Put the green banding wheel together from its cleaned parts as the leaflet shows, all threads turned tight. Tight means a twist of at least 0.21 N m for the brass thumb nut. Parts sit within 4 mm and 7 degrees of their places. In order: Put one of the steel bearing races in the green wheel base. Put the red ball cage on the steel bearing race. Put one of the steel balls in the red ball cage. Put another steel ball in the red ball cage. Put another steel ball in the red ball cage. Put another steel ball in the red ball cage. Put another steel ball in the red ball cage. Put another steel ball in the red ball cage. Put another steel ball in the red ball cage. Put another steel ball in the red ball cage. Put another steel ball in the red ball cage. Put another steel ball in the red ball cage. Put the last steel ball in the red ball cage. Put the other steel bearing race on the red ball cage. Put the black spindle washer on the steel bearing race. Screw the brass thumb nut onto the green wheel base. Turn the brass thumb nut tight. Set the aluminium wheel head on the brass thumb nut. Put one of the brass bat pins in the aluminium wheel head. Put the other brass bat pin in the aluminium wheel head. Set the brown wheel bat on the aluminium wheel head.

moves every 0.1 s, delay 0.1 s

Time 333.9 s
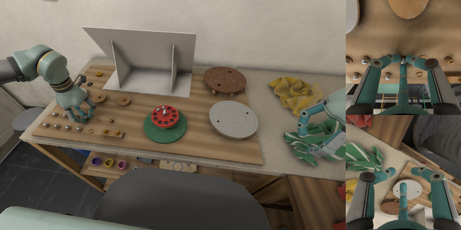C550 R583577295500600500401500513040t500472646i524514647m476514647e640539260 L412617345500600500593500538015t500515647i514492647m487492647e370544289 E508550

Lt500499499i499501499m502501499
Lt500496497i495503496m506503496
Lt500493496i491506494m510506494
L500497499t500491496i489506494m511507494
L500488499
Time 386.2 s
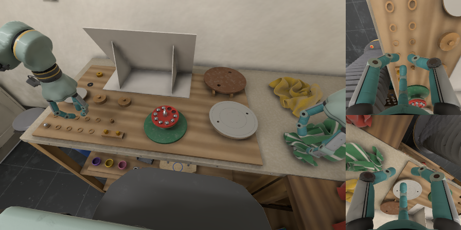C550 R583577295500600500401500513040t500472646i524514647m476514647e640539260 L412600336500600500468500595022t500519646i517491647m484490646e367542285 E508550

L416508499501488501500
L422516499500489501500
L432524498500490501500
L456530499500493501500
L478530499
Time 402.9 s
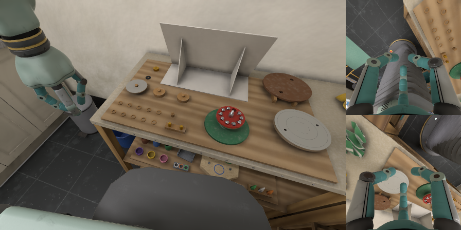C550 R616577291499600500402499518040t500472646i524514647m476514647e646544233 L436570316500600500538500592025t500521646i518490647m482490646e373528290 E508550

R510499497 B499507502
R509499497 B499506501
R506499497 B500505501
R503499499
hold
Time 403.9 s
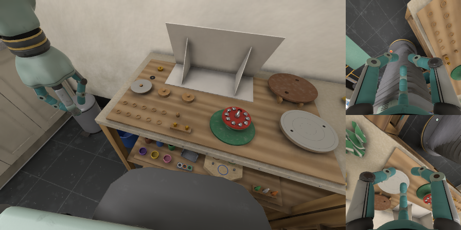C550 R620577290499600500402499519040t500472646i524514647m476514647e646545230 L436570316500600500538500592025t500521646i518490647m482490646e373528290 E508550

hold
R500499499
R502499499 B500502500
R503499499 B500503500
R504498499 B499505500
R505498499 B499506500
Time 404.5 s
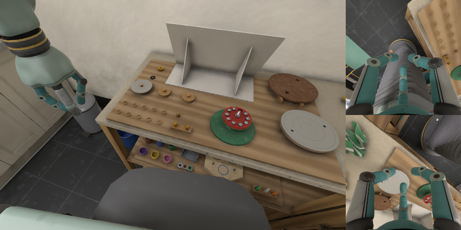C550 R621577290499600500402499519040t500472646i524514647m476514647e646545230 L436570316499600500538500592025t500521646i518490647m482490646e373528290 E508550

R507498499 B499508500
R509498499 B499509500
R510498499 B498510500
R512499499 B498511500
R513499498 B498512500
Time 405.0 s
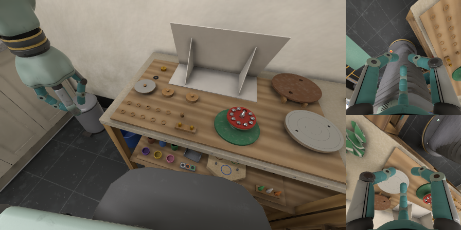C550 R625577290499600500402499518040t500472646i524514647m476514647e646545229 L436571316500600500538500592025t500521646i518490647m482490646e373528290 E508550

R514499499 B499513500
R515498499 B498514500
R516498500 B498515500
R517498499 B498516500
R518498498 B498516500
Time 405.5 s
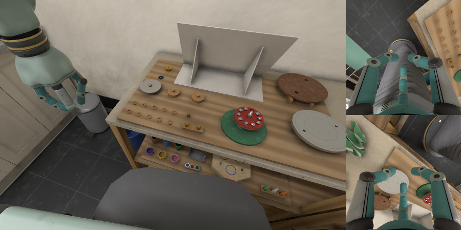C550 R632577290499600500402499519040t500472646i524514647m476514647e646546227 L436570316500600500538500592025t500521646i518490647m482490646e373528290 E508550

R519498499 B498517500
R520499499 B497517500
R520499499 B497518500
R520498499 B497518500
R520498498 B498519500
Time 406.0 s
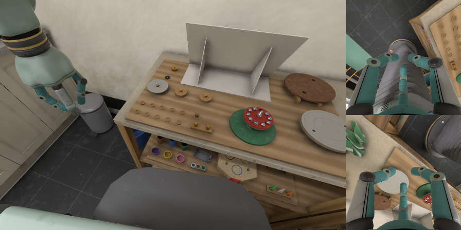C550 R641577291499600500402499519040t500472646i524514647m476514647e646546226 L436570316500600500538500592025t500521646i518490647m482490646e373528290 E508550

R520498499 B498518500
R520499499 B498518500
R521499499 B497518500
R521499498 B497518500
R520498498 B497518500
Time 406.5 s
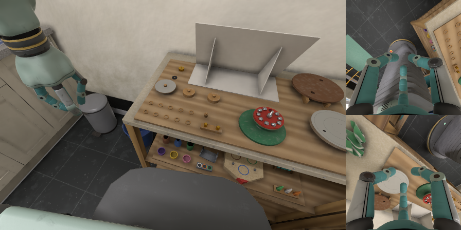C550 R649577290499600500402499518040t500472646i524514647m476514647e647546226 L436571316500600500538500592025t500521646i518490647m482490646e374528290 E508550

R518498499 B498517500
R518498500 B498517500
R517498500 B498516500
R517499499 B498515500
R516498498 B498514500
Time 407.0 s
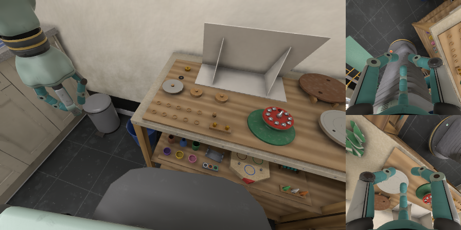C550 R657577291499600500402499519040t500472646i524514647m476514647e647546227 L436571316500600500538500592025t500521646i518490647m482490646e374528290 E508550

R515498498 B498513500
R514498499 B498512500
R512498499 B499511500
R511499499 B499510500
R510499499 B499509500
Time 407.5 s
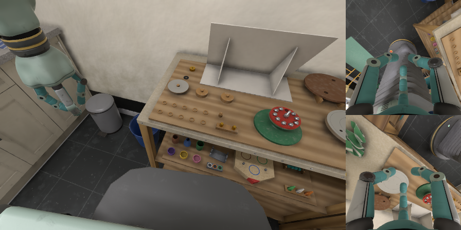C550 R664577291499600500402499519040t500472646i524514647m476514647e646546228 L436570316500600500538500592025t500521646i518490647m482490646e373528290 E508550

R508499499 B499507500
R507498499 B499506500
R506498499 B499505500
hold
R502498499 B500502500
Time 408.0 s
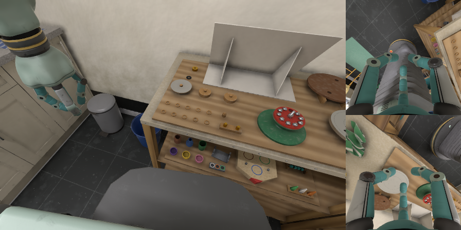C550 R667577291499600500402499519040t500472646i524514647m476514647e646545229 L436570316500600500538500592025t500521646i518490647m482490646e373528290 E508550

hold
hold
hold
hold
R493500493t500502500i498499500m502499500
R487502486500499500500i496498499m504498499
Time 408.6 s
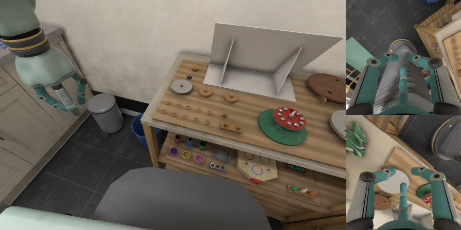C550 R668577291499600500402499519040t500472646i524514647m476514647e646545229 L436570316500600500538500592025t500521646i518490647m482490646e373528290 E508550

R475507473500498501500i499499500m501499500
R465510462499497502500
R456513454499496503500
R453514451499496503500e492514449 Le501500501
R452515450499496503500e490510447
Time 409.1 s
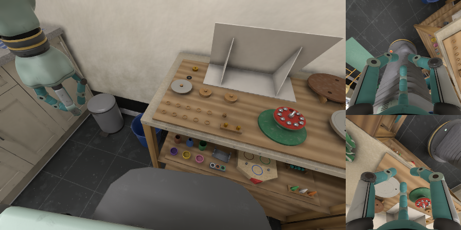C550 R656581278498600499401498515036t500474646i522513647m478513647e645551212 L436570316499600500538500592025t500521646i518490647m482490646e373528290 E508550

R453516450499496502500e487504447
R453520453499496503500e484504449
R453526457499496503500
R455535464499495504500
R458544472499493505500
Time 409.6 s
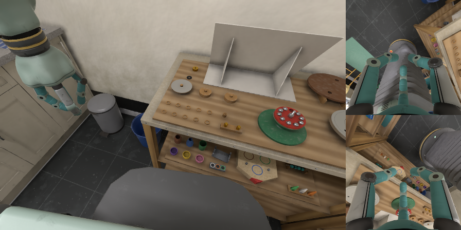C550 R638589260495600498401496510036t500474646i522513647m478513647e640553194 L436570316500600500538500592025t500521646i518490647m482490646e373528291 E508550

R463552481499492506500
R467557490499491507500e491525487
R471561497499492507500e494526494
R474563501500492507500e496525501
R475563503500492507500e499520505
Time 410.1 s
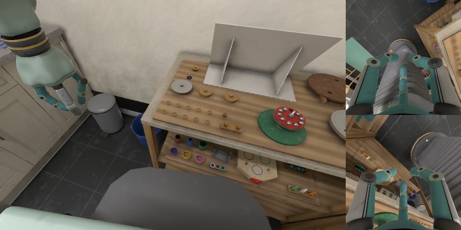C550 R621614252487599495401487498036t500474646i522513647m477513647e635565185 L436571317500600500538500592025t500521646i518490647m482490646e373528291 E508550

R475563504500492506500e502516509
R475563504500491506500e506510516
R474562505500492506500e512498524
R475557505500492506500e517488533
R476550505500493505500e522476547
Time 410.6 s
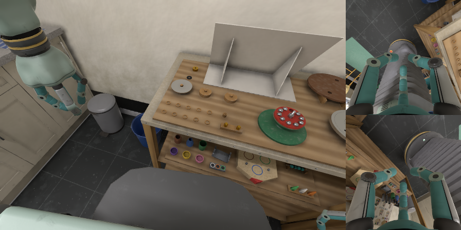C550 R612639254479597492403478487036t500474646i523513647m477513647e636569190 L436570316500600500538500592025t500521646i518490647m482490646e373528291 E508550

R476546505500494504500e526465566
R474547506500495505500e524465586
R470549508500496507500e516480596
R466550510500497508500e506503591
R464550511500497508500e498522578
